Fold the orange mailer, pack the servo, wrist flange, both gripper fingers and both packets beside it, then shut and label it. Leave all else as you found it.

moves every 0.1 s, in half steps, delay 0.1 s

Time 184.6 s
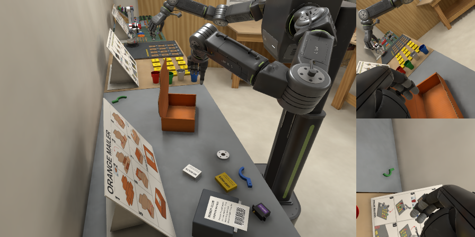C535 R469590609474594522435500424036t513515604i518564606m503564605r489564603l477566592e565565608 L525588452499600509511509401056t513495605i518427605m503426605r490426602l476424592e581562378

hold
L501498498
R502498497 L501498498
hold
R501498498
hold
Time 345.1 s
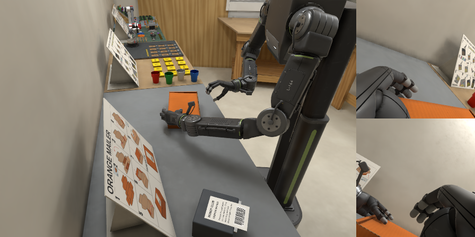C535 R544634498428560466436423501036t513515604i518563605m504564605r490564602l477566592e606608585 L497644482503526597600491499061t509496604i518423605m503423605r489422602l477422591e583609410

R485486517511496490500t500501500m500499500e481482524 L481476486500500462500t504503500
R469474532520490479500i500499500r500499500 L483468482499498467500t506504500
R455466543525488471500t500505499i500497499 L487452478500498477500t505504500e461442453
R453464546526486469500t500501500i500499500m500499500r500499500l500499500 L491436473
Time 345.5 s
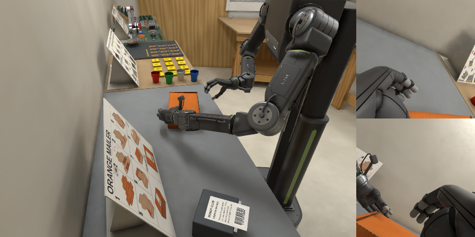C535 R540631502434569469430429493034t513516604i518563605m504563605r490563602l477565592e601603591 L492639479509524597594466500062t511497604i518423605m503423605r489422602l477421590e572597400

R454462545526486469500t500503500i500498500 L496426467497502498500
R452462544526486469500t500500501m500499500r500498500l500498500 L501426463493502503500t500499500i500501500r500502500l500501501
R453464542526484469500t500503500 L511436455487504511500t500494500i500503500m500502500l500502501
R452468544527482472500t500509498i500496499m500497499r500497500l500497500 L522450445478506517500t500497500r500503500l500501501
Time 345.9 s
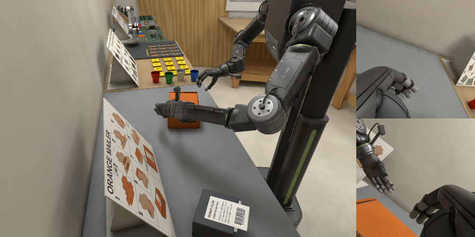C535 R533626509449583475420444478030t513518604i518561605m504562605r490562602l477564592e594595598 L491628474510526596593464500063t512498604i518423605m503423605r489422602l477421590e570589392

R452474544526476473500t500502500i500498500m500497500 L532468444471508520500t500496500i500503500r500503500l500502501
R452482544522470476500t500504499i500498500m500499500r500496500l500496500 L536484445468510522500t501491500i500506500m500504500r500505500l500504501
R453488542517466480500t500498501i500500501m500500501l500498500e460412532 L537492447465510523500t500498500i500503500m500504500
R454494540513464482500t500502500i500496500m500496500r500495500l500495500 L537496447465510523500t500495500i500504500r500504500l500504500
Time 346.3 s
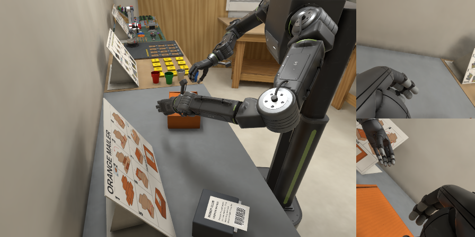C535 R524622517467593484417463459023t513523604i518558605m504560605r490559602l477560592e585581604 L496622464509542590597475502053t513492604i518427605m503425605r489426602l477425592e573579382

R456498538511462486500i500496500m500496500 L537496447465508523500t500501500m500502500l500501500
R457502537507460488500t500503500i500495500m500495500r500495500l500495500 L538498448465508523500t500498500m500501500r500504500l500503500
R459502533506458490500t500503500i500496500m500496500l500496500 L538498448464508525500t500491499i500505500m500503500
R460502532505460491500t500503500m500496500 L538498448465508523500t500497500m500505500r500504500l500503500
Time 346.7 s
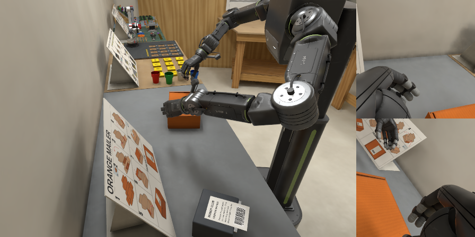C535 R516622524480597485426475437017t513525604i518554605m504556605r490554602l477555592e579567608 L502622454506562578599490501047t513489605i518431605m503429605r489431602l477429592e579571375

R471498525503474495500m500499500 L538498448465508523500t500499500m500505500l500503500
R484498514t500508498i500495499m500498500 L538498448465510523500t500499500i500503500m500505500r500504500l500503500
Rt499500500i500499500m499500500 L538498448465510523500t500499500i500501500m501500500l499503500
Rt500506498i500497499m500498499 L540500449465508523500t500494500i500503500m500501500r500504500l499504500
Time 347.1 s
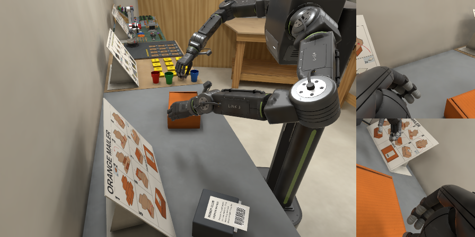C535 R510623528486598484438479424010t513529604i518550605m504552605r490551602l477553592e573557608 L508622443499578562600505496037t513485604i518436605m503434605r489435602l477433592e586565370

Rt500497501i500502500m500499500 L540500449465508523500t500499500i500502500m500502500r500502500l500500499
Rt500502500i500499500 L538500448465508523500t500496500i500505500m500505500r500504500l500503500
Rt501507498i499496499m500498500 L538500448465508523500m500505500l500504500
Rt501511496i499494498m500497499 L538502448464508525500t500496500i500505500m500505500r500505500l500505500
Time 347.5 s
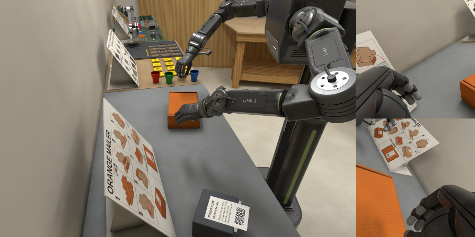C535 R511623528487598484438479424007t513530604i518549605m503551605r490551602l477553592e573557608 L514623433489589544598518489031t513482604i518439605m504437605r489439602l477436592e594559366

Rt500495501i500503501m500500501 L540502449464508525500t500497500m500505500l500504500
Rm500501501 L540502449464510525500i500501500m500501500r500504500l500505500
L540502449465510523500t500492498i500504499m500502499
L536502452468508522500t500497500i500503500m500504500l500502500
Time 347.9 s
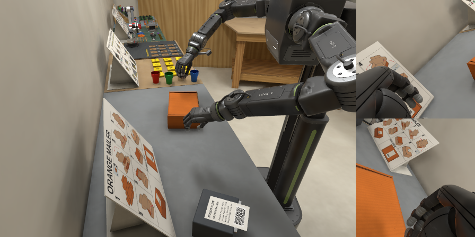C535 R511623528487598484438479424006t513531603i517549605m503550605r490551602l477553592e573557608 L520623423477594524594529479022t513478604i517444605m504442605r489444602l477442592e599550364

L527500467479506515500t500495499i500503500m500502500
L514498485489504507500t500502501i500500501
Lt500499500i500501500m500501500
Lt501492498i500505498m500503499
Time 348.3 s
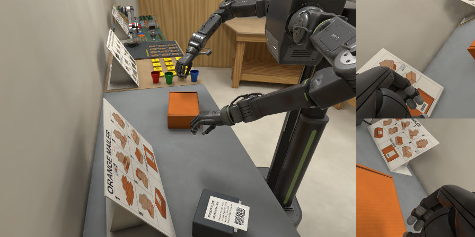C535 R511623528487598484438479424010t513528604i518550605m503550605r490551602l477553592e573557608 L525624416468594511589534471015t513473604i517447605m504445605r489446602l477444592e601543363

Lt500501500i501500500m500502500
Li500498501
Li500497501 B497505500
B493513500
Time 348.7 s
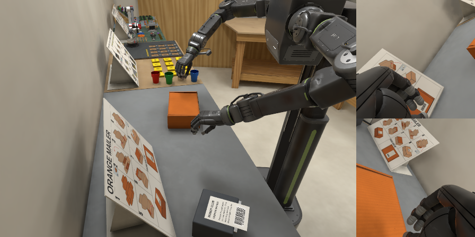C535 R511623528487598484438479424010t513528604i518550605m503550605r490551602l477553592e573557608 L525624416468594511589534470013t513473604i518447605m504447605r489446602l477444592e601543363

L505500496 B487522500
B482531500
B478539499
B474546499
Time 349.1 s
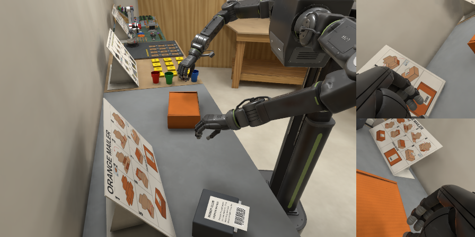C535 R515623520487598483438479424010t513528604i518550605m503550605r490551602l477553592e578557599 L529624408468594511589534470015t513475604i518446605m504447605r489446602l477444592e605543354

B471551500
B469555500
B468558499
B467559499
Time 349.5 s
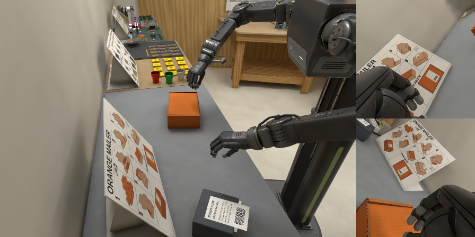C535 R526623497487598484438479424010t513528604i518550605m503550605r490551602l477553592e589557576 L540624385468594511589534470015t513475604i518446605m504447605r489446602l477444592e616543332

B467558500
B468555500
B470552499
B473547499
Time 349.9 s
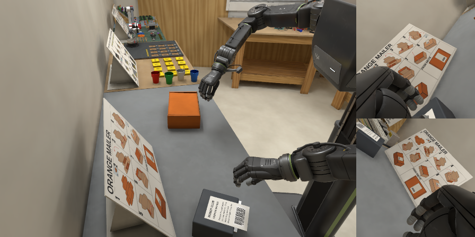C535 R539623471487598484438479424010t513528604i518550605m503550605r490551602l477553592e602557550 L553624359468594511589534470015t513475604i518446605m504447605r489446602l477444592e629543306

B477540500
B482533500
B487525500
B491515500
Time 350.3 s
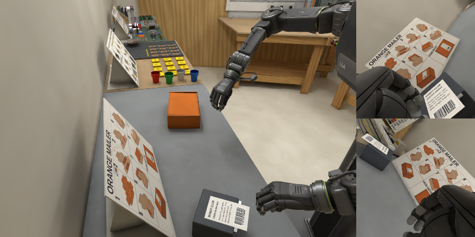C535 R549622452486598484438479425010t513528604i518550605m503550605r490551602l477553592e611557532 L562624340468594511589534470015t513475604i518446605m504447605r489446602l477444592e637543287

hold
hold
hold
hold
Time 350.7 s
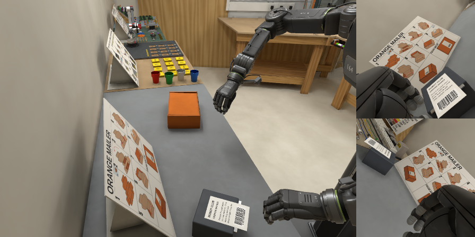C535 R551623448486598484438479425010t513528604i518550605m503550605r490551602l477553592e613557528 L564624336468594511589534470015t513475604i518446605m504447605r489446602l477444592e640543283

hold
hold
hold
hold
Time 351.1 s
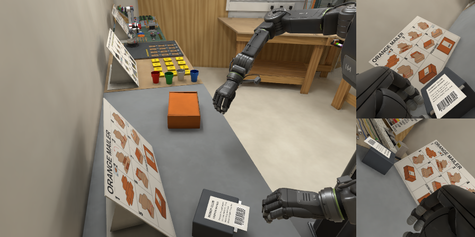C535 R550623448487598484438479425010t513528604i518550605m503550605r490551602l477553592e613557528 L564624337468594511589534470015t513475604i518446605m504447605r489446602l477444592e639543283

hold
L503512507503500514500
L505526510508498529500
L508534514514500539500
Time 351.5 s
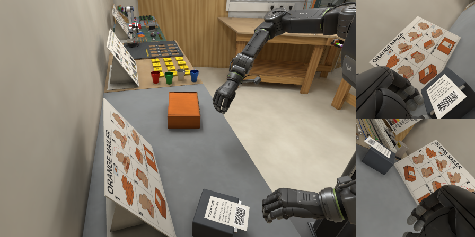C535 R550623449487598484438479425010t513528604i518550605m503550605r490551602l477553592e613557528 L564624337466593511588536470015t513475604i518446605m504447605r489446602l477444592e639544283

L508536517514500542500
L507536519514500542500
L506538520514500542500
L505540519513500541500
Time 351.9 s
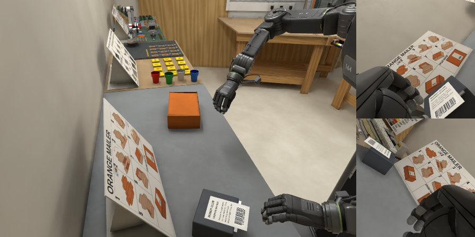C535 R550623449487598484438479425010t513528604i518550605m503550605r490551602l477553592e613557528 L564630340444581518577559475015t513475604i518446605m504447605r489446602l477444592e640556284

L501542517513500541500
L493546515513500541500
L484548514513500541500
L477544514510500534500
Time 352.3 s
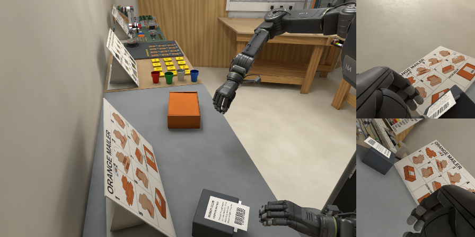C535 R550623449487598484438479425010t513528604i518550605m503550605r490551602l477553592e613557528 L563637343426563525559578480015t513475604i518446605m504447605r489446602l477444592e641573289

L473532514509500524500
L471518513503500514500
L470506510
L473500509
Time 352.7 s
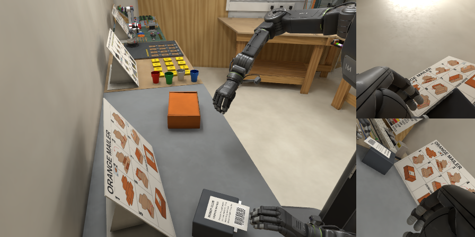C535 R550623449487598484438479425010t513528604i518550605m503550605r490551602l477553592e613557528 L558643345417547528545588485015t513475604i518446605m504447605r489446602l477444592e640586297

L473498509
L482498506
hold
hold
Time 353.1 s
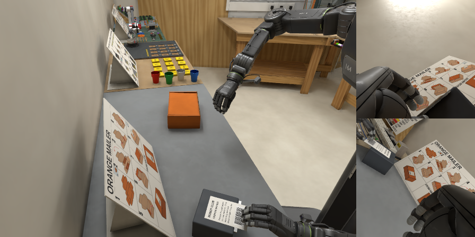C535 R550623449487598484438479425010t513528604i518550605m503550605r490551602l477553592e613557528 L553644347416547528544588485015t513475604i518446605m504447605r489446602l477444592e637589299

Lt500499500i500503500m500502500r500502500l500503500
Lt500496500i500505500m500504500r500505500l500505500
Li500505500m500504500l500505500
Li500505500m500504500r500505500l500506500
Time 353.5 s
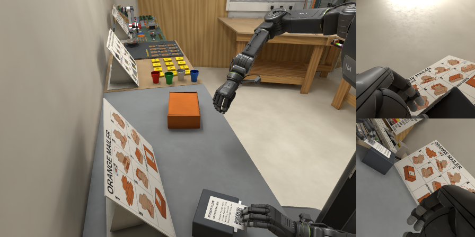C535 R550623449487598484438479425010t513528604i518550605m503550605r490551602l477553592e613557528 L553644347416547528544588485010t513473604i518450605m504449605r489449602l477448592e637589299

Lt500497500i500505500m500504500r500505500l500506500
Li500506500m500504500r500505500l500506500
Lt500497500m500505500r500505500
Lt500497500i500504499m500505500r500504500
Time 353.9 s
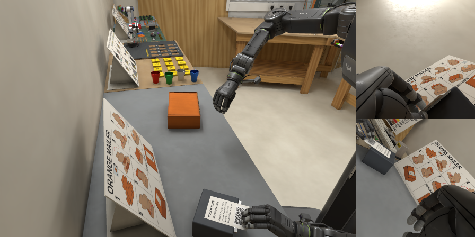C535 R550623449487598484438479425010t513528604i518550605m503550605r490551602l477553592e613557528 L553644347416547528545588485002t513470604i518455606m504454605r489455602l477455592e637589299

Lt500497499i500504498m500500499r500506500l500504500
Lt501489496i499508497m500501498
Lt502481492i499511495m500503497r501503499
Lt502480491r501504498
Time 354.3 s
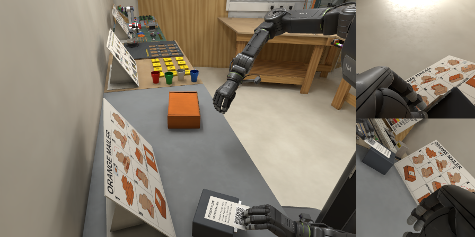C535 R550623449487598484438479425010t513528604i518550605m503550605r490551602l477553592e613557528 L553644347416547528544588485000t513469604i518457605m504456604r489459603l476459592e637589299

L502500501t502481492i498511495m500503499r501505498l500501500
L502490501
L502478501
L502470501i500512496m500504499r502506497
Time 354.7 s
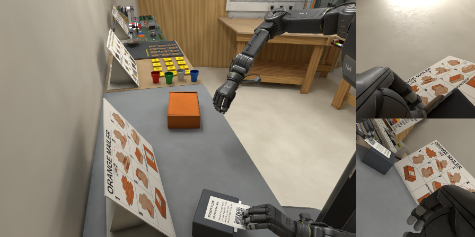C535 R550623449487598484438479425010t513528604i518550605m503550605r490551602l477553592e613557528 L553643347416547527544588484000t512467603i516458605m503457604r489459603l476460592e637588298

L503466499
L504462500
L503456499m501504498r500501499
L502450501
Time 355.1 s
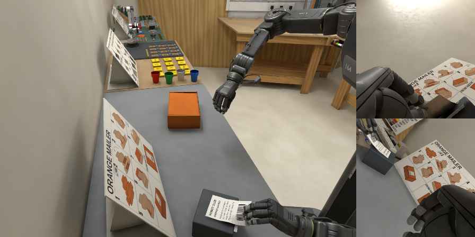C535 R550623449487598484438479425010t513528604i518550605m503550605r490551602l477553592e613557528 L553637347416547528545588485000t514466603i521459605m503457605r490463601l477460592e638584296

L502446501502500501500
L502440501
L502434501m500506496
L502426501
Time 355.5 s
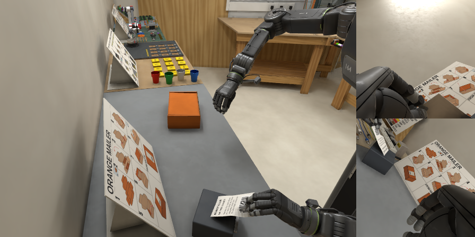C535 R550623449487598484438479425010t513528604i518550605m503550605r490551602l477553592e613557528 L553627347416547528545588485000t514466603i521459605m504456605r490463601l477460592e639578292

L502424501
L502446501
L502472501
hold
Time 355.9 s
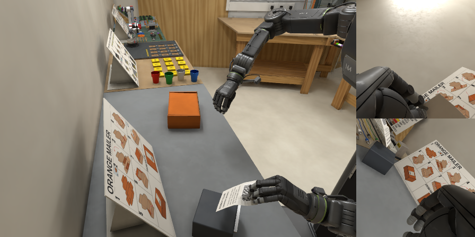C535 R550623449487598484438479425010t513528604i518550605m503550605r490551602l477553592e613557528 L553615347416547528545588485000t513466603i521459605m503456604r490463601l477460592e639569288

Lt502484493i496511495
hold
hold
Li494511495m501507496 B502495501
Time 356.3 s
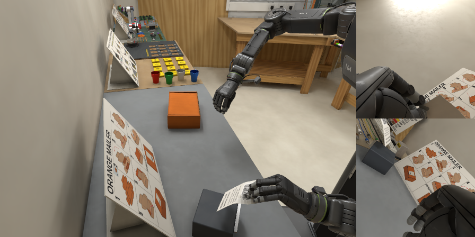C535 R550623449487598484438479425010t513528604i518550605m503550605r490551602l477553592e613557528 L553615347416547528544588485000t514466603i522460605m503456605r490463601l477460592e639569288

B505487502
B509478503
Lt503484493i498510495 B513470504
B516462505
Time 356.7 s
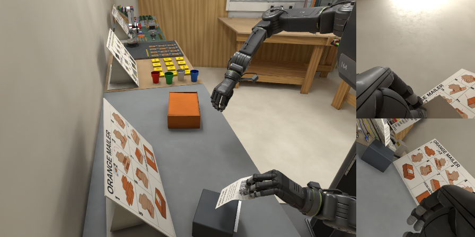C535 R548622454487598484438479424010t513528604i518550605m503550605r490551602l477553592e611557533 L551615352416547527544588486000t512466603i518459605m504457604r490463601l477460592e638569293

B519455506
Lt504483493i500508497 B521449507
B523444507
B525440508
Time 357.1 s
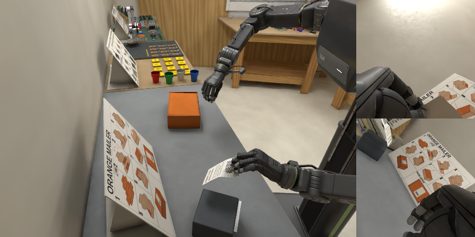C535 R540623473487598484440479423010t513528604i518550605m503550605r490551602l477553592e602557551 L545615371415547526545588487000t513466603i518459605m504457604r490463601l477460592e633569312

Li498510496 B526438508
B526437508
B527437508
B526438509
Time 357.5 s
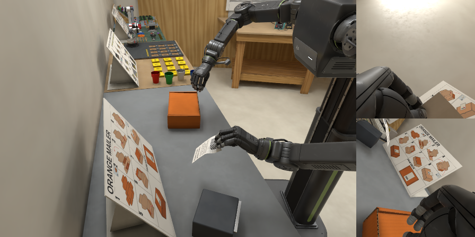C535 R528623498487598483442479422010t513528604i518550605m503550605r490551602l477553592e589557577 L536615396415547524545588487000t513466603i515459605m504458604r490463601l477460592e626569338

Li501509496 B525441508
B523445507
B520451507
Lt501485493i501512495 B518457506
